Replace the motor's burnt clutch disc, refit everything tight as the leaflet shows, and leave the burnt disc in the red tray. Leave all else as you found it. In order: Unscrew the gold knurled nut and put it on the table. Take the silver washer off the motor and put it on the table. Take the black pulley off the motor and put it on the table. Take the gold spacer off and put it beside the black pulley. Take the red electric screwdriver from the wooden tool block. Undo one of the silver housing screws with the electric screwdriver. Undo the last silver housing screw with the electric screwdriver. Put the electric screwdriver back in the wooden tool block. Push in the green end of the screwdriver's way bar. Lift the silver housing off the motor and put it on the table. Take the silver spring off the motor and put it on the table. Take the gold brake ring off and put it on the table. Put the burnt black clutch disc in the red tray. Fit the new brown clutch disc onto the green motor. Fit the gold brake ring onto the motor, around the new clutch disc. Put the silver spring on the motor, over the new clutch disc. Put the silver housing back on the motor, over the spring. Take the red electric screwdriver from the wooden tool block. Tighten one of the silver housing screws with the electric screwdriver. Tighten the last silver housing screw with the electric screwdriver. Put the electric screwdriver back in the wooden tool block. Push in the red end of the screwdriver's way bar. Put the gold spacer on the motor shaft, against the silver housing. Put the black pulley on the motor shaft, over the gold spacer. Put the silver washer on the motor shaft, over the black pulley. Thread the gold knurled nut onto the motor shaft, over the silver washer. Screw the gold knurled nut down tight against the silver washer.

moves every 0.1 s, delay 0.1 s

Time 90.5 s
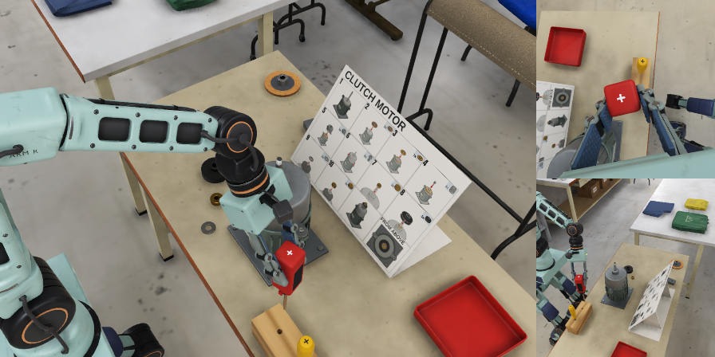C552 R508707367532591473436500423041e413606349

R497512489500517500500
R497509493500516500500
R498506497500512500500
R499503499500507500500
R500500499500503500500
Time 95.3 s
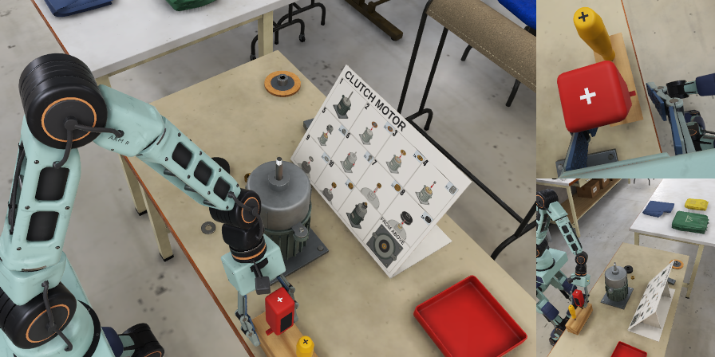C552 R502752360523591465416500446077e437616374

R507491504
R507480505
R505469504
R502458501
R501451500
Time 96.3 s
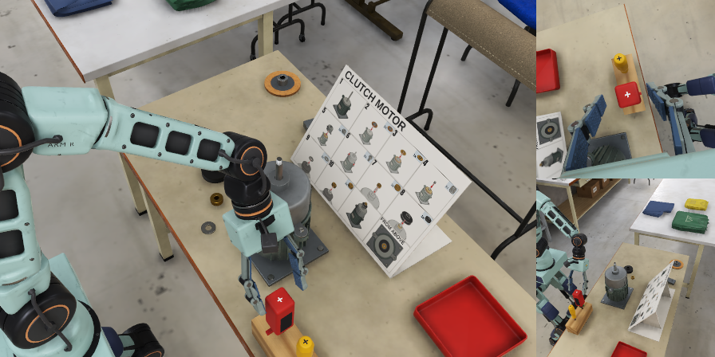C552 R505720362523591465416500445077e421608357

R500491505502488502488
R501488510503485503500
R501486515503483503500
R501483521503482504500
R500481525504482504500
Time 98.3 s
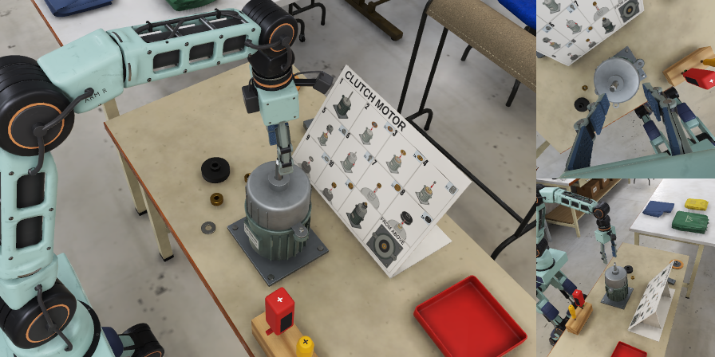C552 R506692420507600501527499404065e430612369

R500519512499484504500
R500521507499487504500
R500522503499490502500
R500528500500494501500
R500534500
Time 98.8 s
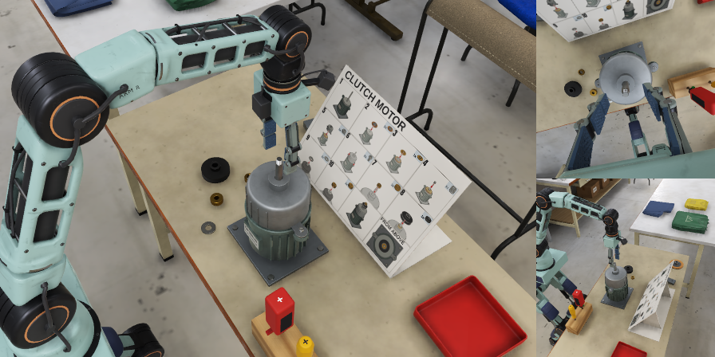C552 R506702426500600500552500415065e437616375

R500535500
R499531500
R499521500
R500512500
R500505500
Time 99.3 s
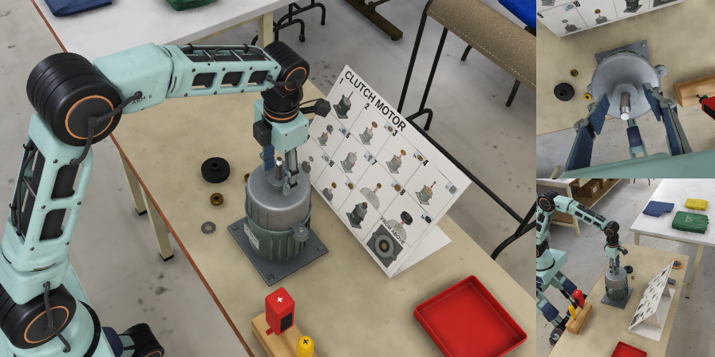C552 R506719426500600500554500416065e440618377

R500502500
hold
R500500500500500500468
hold
hold
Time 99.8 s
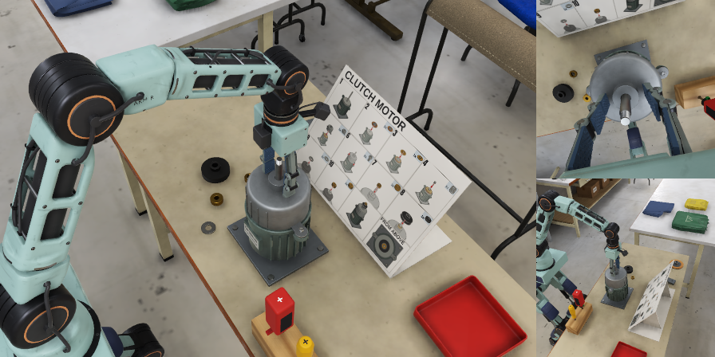C552 R506720426500600500554500416061e440618378

hold
hold
hold
hold
hold
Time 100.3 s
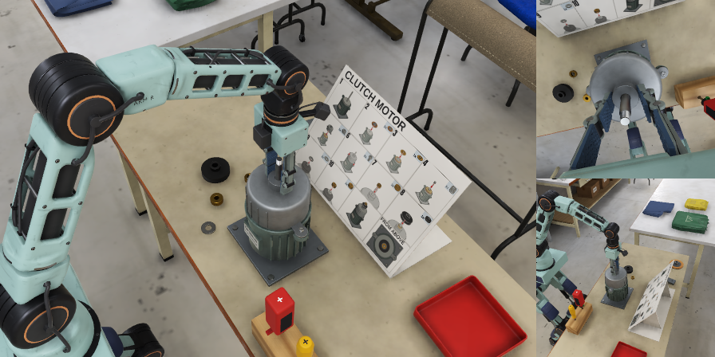C552 R506720426500600500554500416044e440618378

R500494500
R500487500
R500474500
R500463500
R500453500
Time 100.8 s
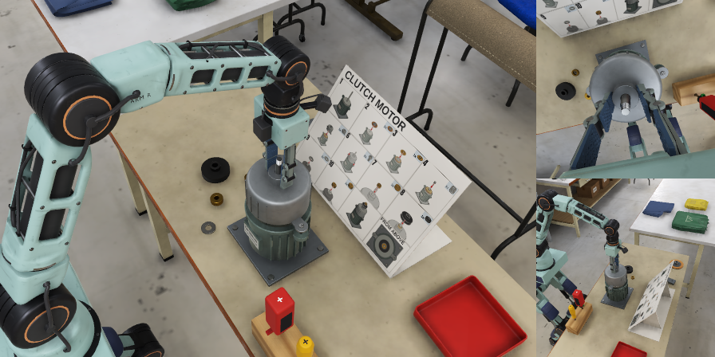C552 R506713426499600500554500416043e439618376

R501449500
R500449499
R500451500
R500455500
R500462500
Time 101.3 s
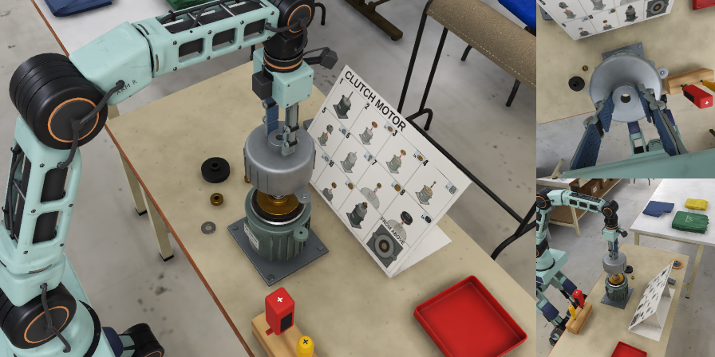C552 R506687426499600500554500416043e436615373

R500472500
R500482500
R500492499
R500496499
hold
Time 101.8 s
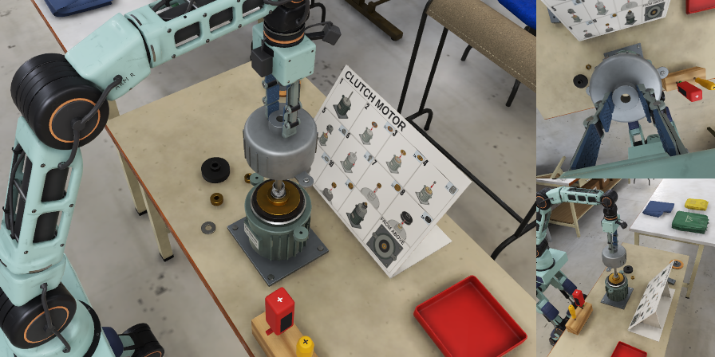C552 R507677426500600500554500416043e437615373

hold
R503495496500501500500
R508492489
R515488478500502500500
R521486469500504500500
R527489461500505499500
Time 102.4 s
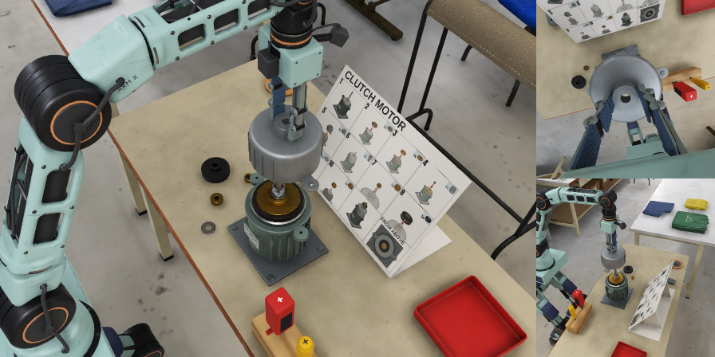C552 R510674422499600500552500415043e438616372

R529495459500505499500
R529504459500506500500
R527514461499507500500
R524526464499507500500
R521534469500506499500
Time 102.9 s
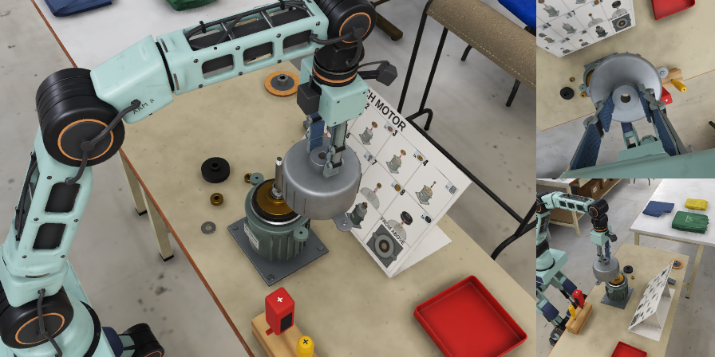C552 R525676400499600500542500409043e444617368

R517539475500506499500
R514542479499506500500
R511545484499506500500
R509547486500506500500
R507547489500505500500
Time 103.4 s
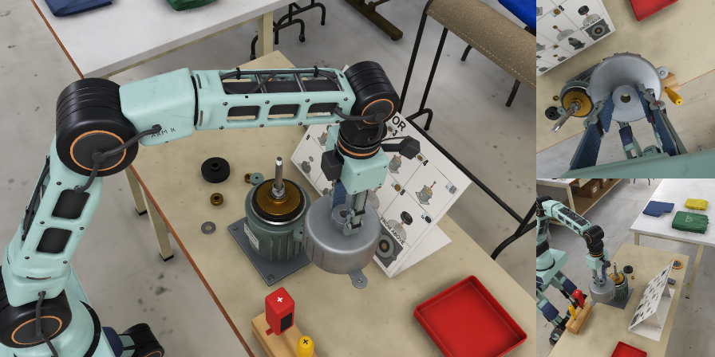C552 R534699386500600500531500405043e449619366

R506548491500505500500
R504549493500505500500
R503548494500505500500
R502549496499506500500
R501549498499506500500e517516511
